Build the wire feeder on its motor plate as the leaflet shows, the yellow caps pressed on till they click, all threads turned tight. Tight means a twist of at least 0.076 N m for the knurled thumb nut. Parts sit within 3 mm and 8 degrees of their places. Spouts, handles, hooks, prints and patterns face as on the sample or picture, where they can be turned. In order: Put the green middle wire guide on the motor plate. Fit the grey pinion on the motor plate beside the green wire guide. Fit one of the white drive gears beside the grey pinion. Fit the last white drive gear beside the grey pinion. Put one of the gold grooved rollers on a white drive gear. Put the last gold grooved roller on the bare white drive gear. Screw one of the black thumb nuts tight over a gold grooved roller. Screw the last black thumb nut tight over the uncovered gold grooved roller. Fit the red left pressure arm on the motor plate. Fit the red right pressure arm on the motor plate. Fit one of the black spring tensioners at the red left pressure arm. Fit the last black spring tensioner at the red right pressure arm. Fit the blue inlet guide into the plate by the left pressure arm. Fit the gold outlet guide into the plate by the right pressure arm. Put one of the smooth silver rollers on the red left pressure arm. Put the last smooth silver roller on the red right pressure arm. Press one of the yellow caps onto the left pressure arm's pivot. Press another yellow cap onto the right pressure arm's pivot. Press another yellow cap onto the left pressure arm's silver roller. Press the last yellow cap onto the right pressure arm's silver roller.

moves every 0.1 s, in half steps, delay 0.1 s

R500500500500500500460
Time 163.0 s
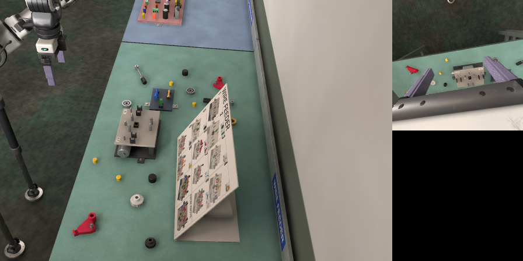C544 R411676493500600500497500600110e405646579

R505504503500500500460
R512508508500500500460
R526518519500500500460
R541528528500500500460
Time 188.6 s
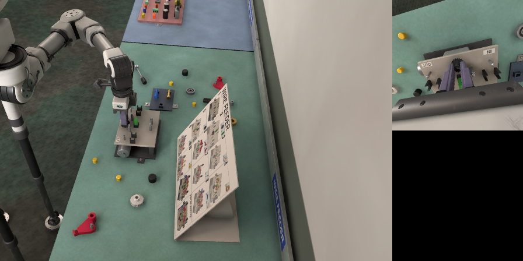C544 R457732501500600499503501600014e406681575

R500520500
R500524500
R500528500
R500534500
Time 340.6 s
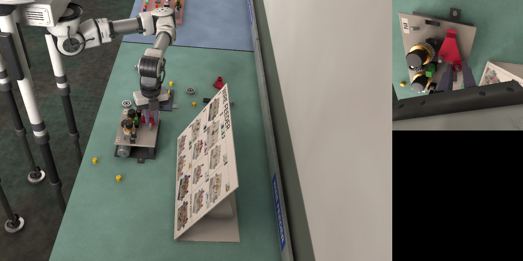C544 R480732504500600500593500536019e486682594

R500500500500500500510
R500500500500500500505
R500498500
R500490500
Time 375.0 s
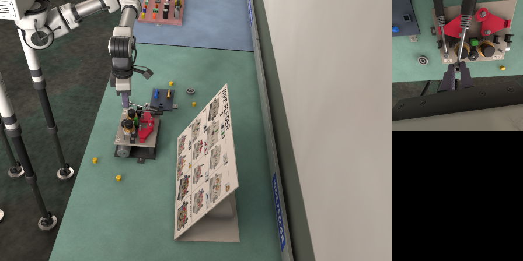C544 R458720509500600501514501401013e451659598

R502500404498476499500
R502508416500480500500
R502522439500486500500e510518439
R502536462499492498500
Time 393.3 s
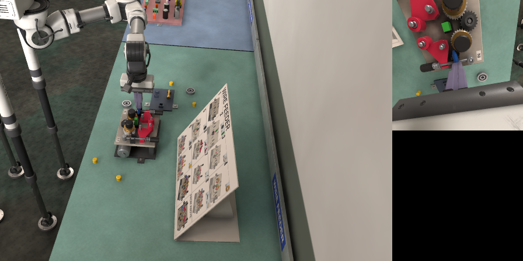C544 R468730520501600499400501503000e452677609

R502464501
R508452512
R515460525500500500530
R533480545
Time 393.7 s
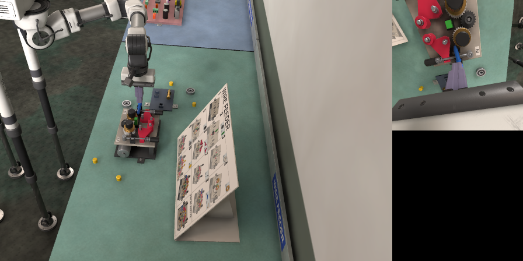C544 R469723522500600499400500503000e451675610

R546494562
R555508578
R558520582
R560534581
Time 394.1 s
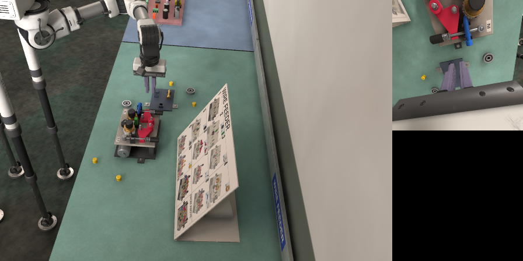C544 R480723538500600499400500503025e445676621

R556542576e478532539
R548544568e482536532
R538540556e484526525
R527528538
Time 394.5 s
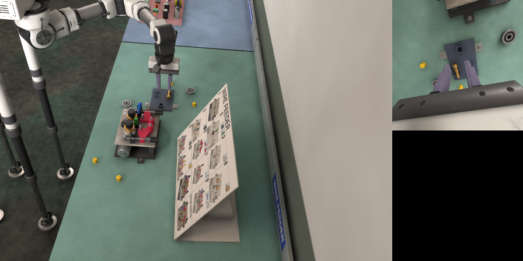C544 R491732552500600499400500503030e441682628

R517518522
R507508510
hold
hold
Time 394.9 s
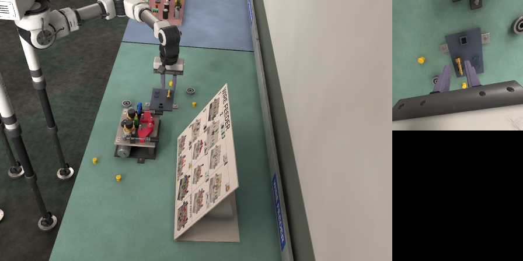C544 R493734555500600499400500503030e441683629

hold
R499512498
R499524498
R501536498
R502544499
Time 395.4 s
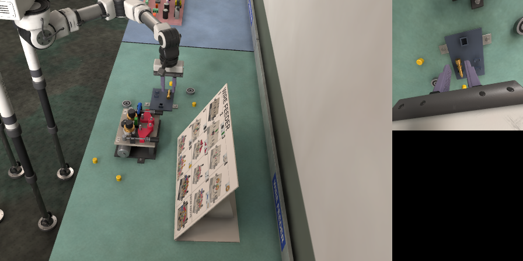C544 R493738555500600499400500503030e441684629

R500544500
R500538500
R500526500
R500518500
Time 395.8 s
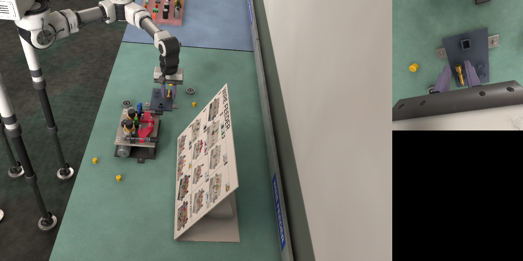C544 R493746555500600499400500503030e441688629

hold
R500502500
hold
hold
R500500500500500500479
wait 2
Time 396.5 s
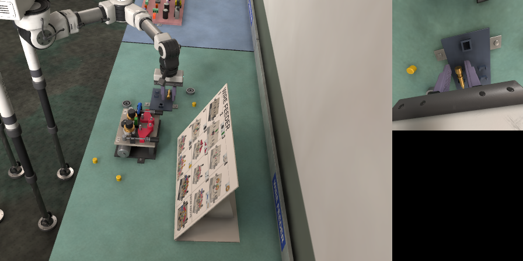C544 R493748555500600499400500503030e441690629

hold
hold
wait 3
R500490500500500500490
R499476498
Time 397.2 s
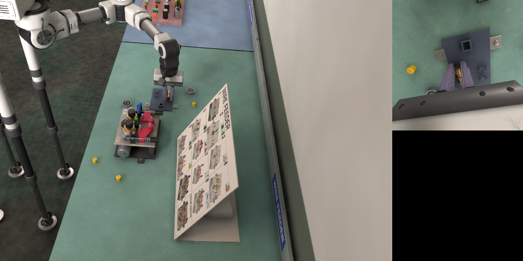C544 R493748555500600499400500503014e441690629

R496454495
R495436489
R491420475
R487414460
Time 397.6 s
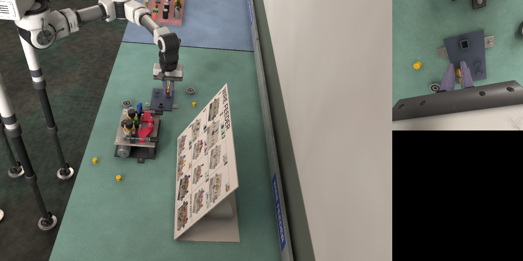C544 R492737553500600499400500503013e442683627

R480424443
R477442432e527474455
R473466416
R470482407
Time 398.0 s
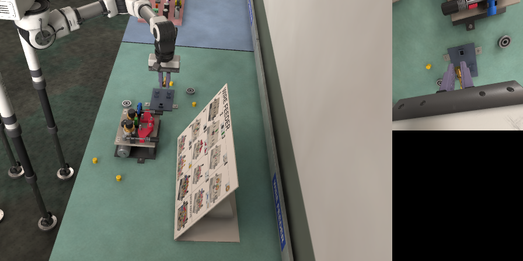C544 R489723543500600499400500503013e445677621

R466492401
R466498399
R466500399
R466500399
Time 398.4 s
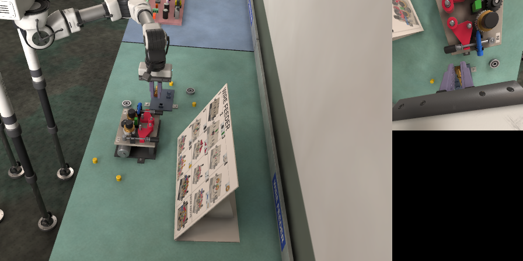C544 R482721522500600499400500503013e452674607

R466498399
R468498399
R466498399
R466500401
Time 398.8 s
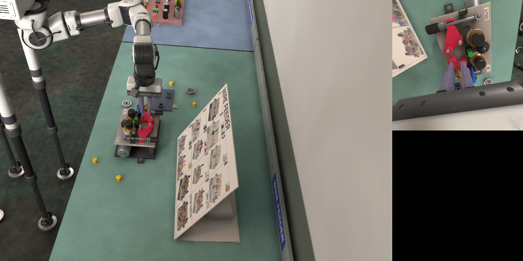C544 R475720501500600499400500503013e457672589

R468502407
R473506418
R481518439
R487530460
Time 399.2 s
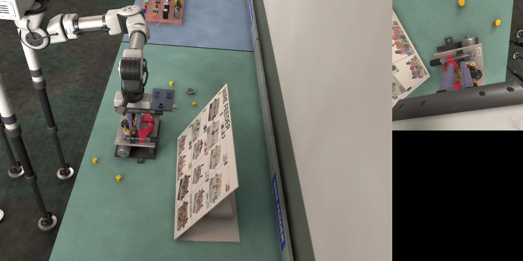C544 R468721481500600500400500503013e459671571

R493534481
R498526494
R500514500
hold
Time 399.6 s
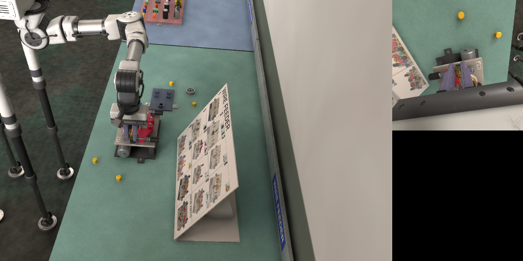C544 R466727476500600499400500503013e459674566

hold
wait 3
R501502502
R501504502
R500506500
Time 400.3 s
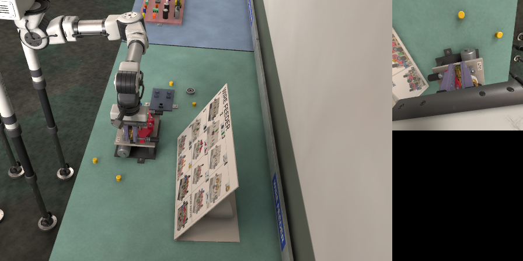C544 R467728476500600499400500503013e459675566

R500508500
R500510500
R500510500
R498510501
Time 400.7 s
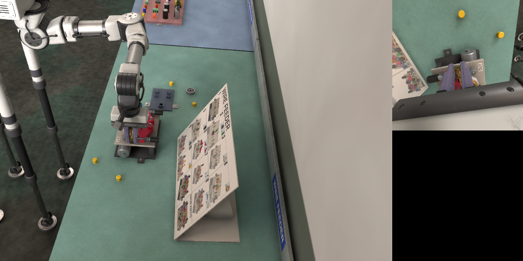C544 R467730476500600499400500503013e459675566

R498510501
R500510500e502514499
R502510499
R502512499
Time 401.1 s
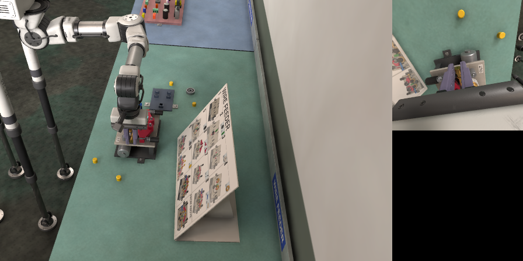C544 R466732476500600499400500503013e459677566

R500512500
R500510500
hold
R500500500
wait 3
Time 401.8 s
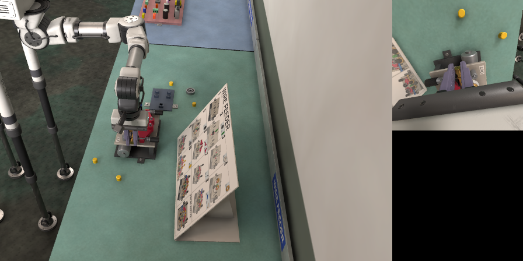C544 R466733476500600499400500503013e460678566

hold
hold
R500500500500500500510
R500500500500500500506
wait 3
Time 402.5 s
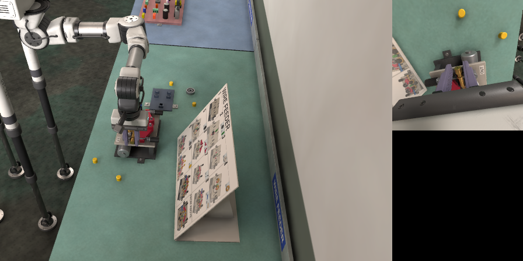C544 R466733476500600499400500503023e460678566

hold
R500498500
R500490500
R500476500
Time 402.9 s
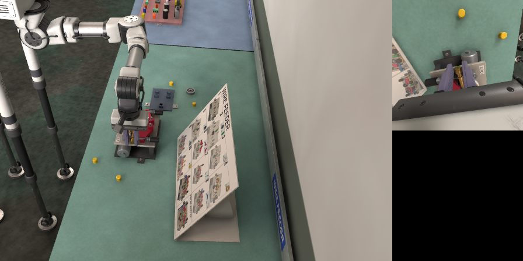C544 R466733476500600499400500503019e460678566

R498460501
R497452505
R495460520500498500500
R493472541500496500532
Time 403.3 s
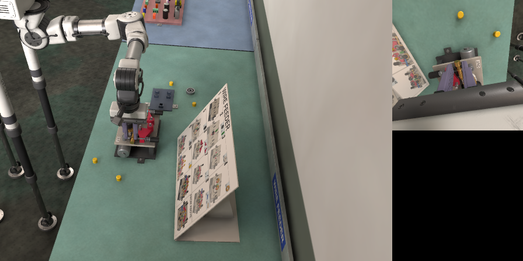C544 R466724477500600499400500503019e459674566

R489484565500490500500
R484490583501484502500
R481498595501480502500
R480500601500478500500
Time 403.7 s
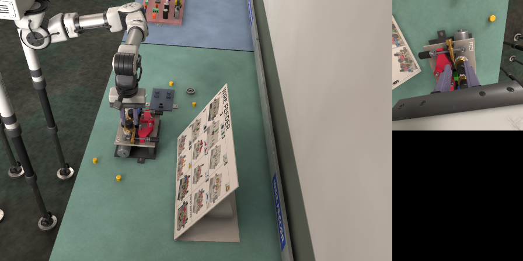C544 R463721492500600499400500494035e459672579

R481502603500478500500
R481502603501478502500
R481502603502478501500e468508600
R479502603502478501500
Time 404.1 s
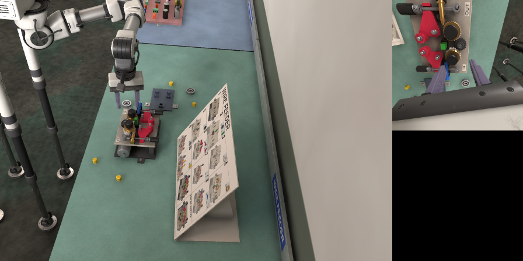C544 R458721516500600499403500476051e452672606

R478504601501478502500
R480510599501478502500
R483528588500480500500
R487544574502482499500
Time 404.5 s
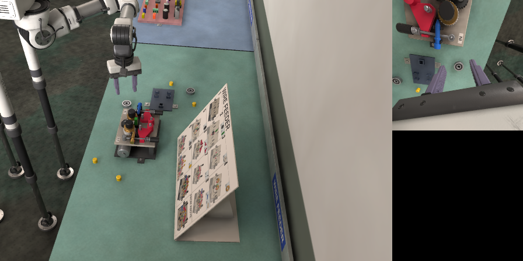C544 R454723535500600499407500463051e444673622

R490554555502484501500
R494556537501488502500
R495544520
R497528511500498500500
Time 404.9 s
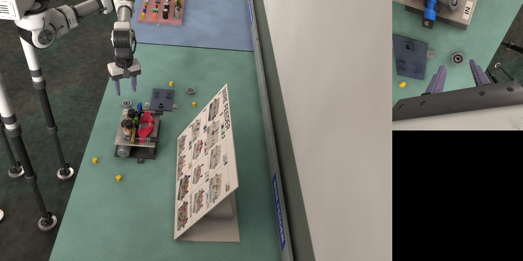C544 R452735545500600499412499453051e435680634

hold
R500504500
hold
hold
R500510500
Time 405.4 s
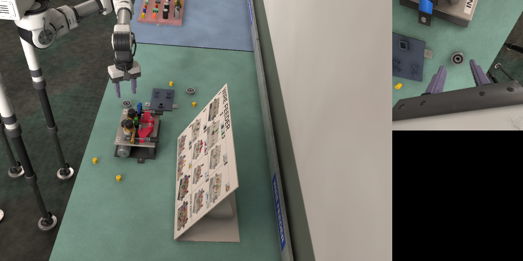C544 R452737546500600499412499453051e435680635

R500524500
R500538500
R499544498
R499542498
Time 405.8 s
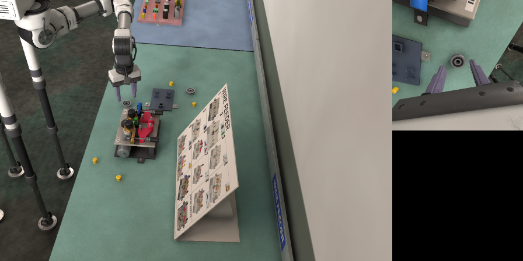C544 R452742546500600499412499453051e435682635

R500536500
R500526500e504518501
R500518500e501516498
R502510499
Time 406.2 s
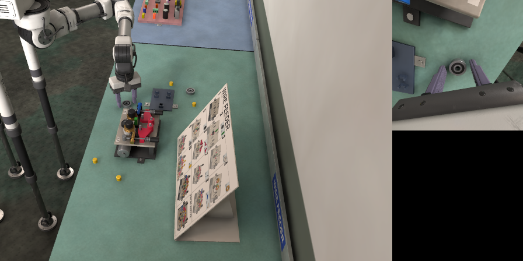C544 R452749545500600499412499453051e436686634

hold
hold
hold
R498500501502500499480
hold
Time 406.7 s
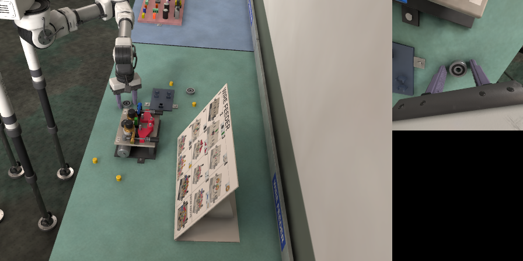C544 R452750545500600499412499453051e436688634

R500500500
hold
hold
hold
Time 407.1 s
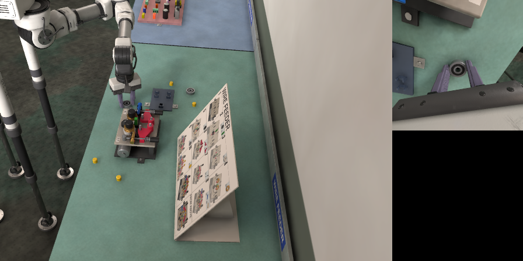C544 R452750545500600500412500453036e436687634

hold
R500500500500500500494
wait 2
R500488500
R500474500500496500500
R501456498500488500500
R502442493500478500500
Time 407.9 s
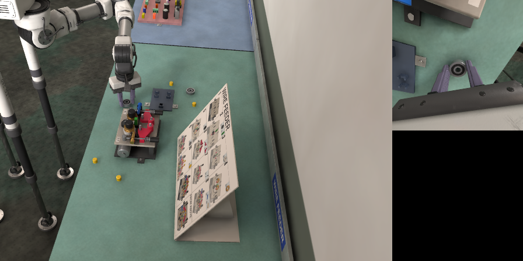C544 R452748545500600500412500452035e436686634

R505432488500470500500
R508430485500466500500
R513432478498462501500
R517438470498462501500
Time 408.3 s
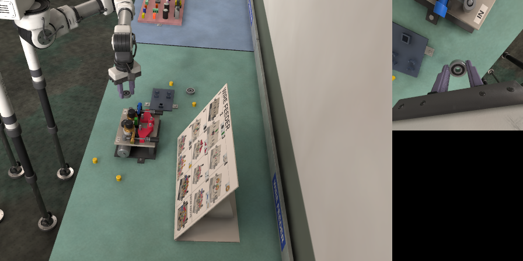C544 R453734543500600500424500436035e437678632

R522448461500462500500
R527460449500462500500
R532474441500462500500
R535486438500464500500
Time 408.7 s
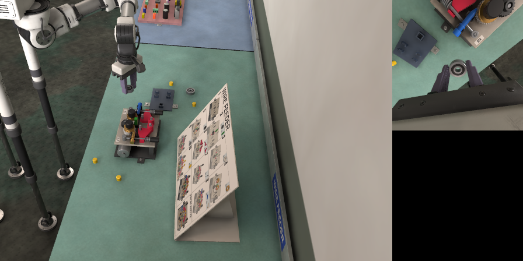C544 R458723535500600499445499417035e442670624

R534494437500464500500
R534496437499462498500e530492438
R534498437499462498500
R535500438500464500500
